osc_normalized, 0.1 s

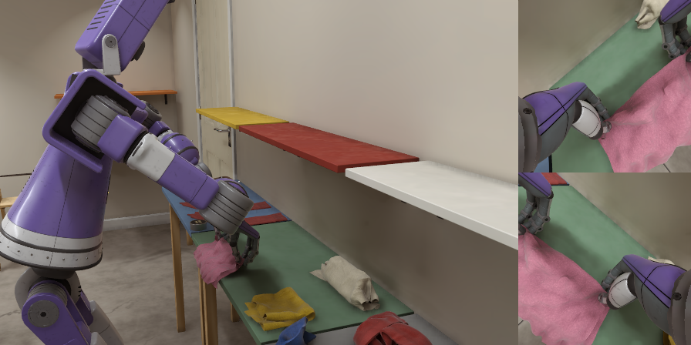R 398 49 38, -18 0 -98, 97 14 -18, 0, tips 15 42 123, 21 56 125, 4 56 124, -13 52 122. L 398 249 38, -18 0 -98, -98 11 18, 0, tips 15 -40 122, 20 -56 124, 4 -56 124, -13 -53 122. Base. Camera 17 -1287 605, 31 93 -22, 95 -32 -2

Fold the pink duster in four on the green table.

[0.057, -0.001, -0.012, -0.006, -0.027, -0.005, 1.00, 0.000, 0.000, 0.000, 0.000, 0.000, 0.000, 0.000, 0.000, 0.000, 0.000, 0.000, 0.000, 0.057, 0.000, -0.012, 0.002, -0.028, 0.005, 0.99, 0.000, 0.000, 0.000, 0.000, 0.000, 0.000, 0.000, 0.000, 0.000, 0.000, 0.000, 0.000, 0.000, 0.000, 0.000]
